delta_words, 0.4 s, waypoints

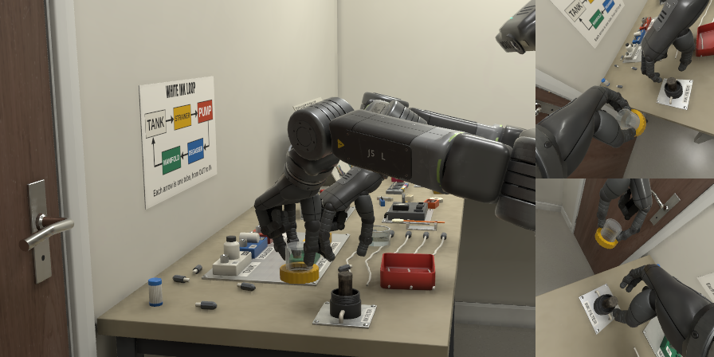R 119 331 1211, 0 100 1, -96 0 -29, 42, tips 15 18 124, 24 75 125, 6 75 125, -10 40 66, -21 39 60. L 38 297 1080, 6 100 4, 53 0 -85, 31, tips 15 -23 124, 25 -68 125, 6 -69 125, -10 -43 56, -22 -42 51. Base. Camera 445, 0 17 99, 100 2 0

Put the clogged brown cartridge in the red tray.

R right 1 down 46 close 1t500500500i500500501m500500500r500500500l500500500 L right 1 up 1 close 14t503472491i497515495m500514495r500501500l501501501 B500500500
